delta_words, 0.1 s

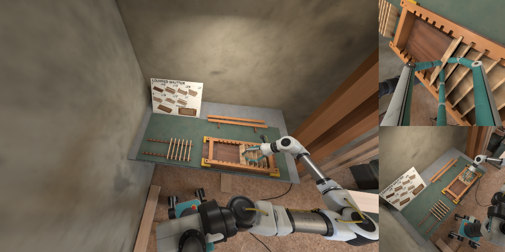R 380 926 310, -53 84 10, 83 54 -11, 20, tips 0 -7 198, 18 12 200, -18 11 200. Base. Camera 998, -1 86 51, 100 1 0

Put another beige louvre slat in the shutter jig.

R right 12 up 18 near 2 tipaway 0 open 6t500497500i504501500m496502500 B500500500
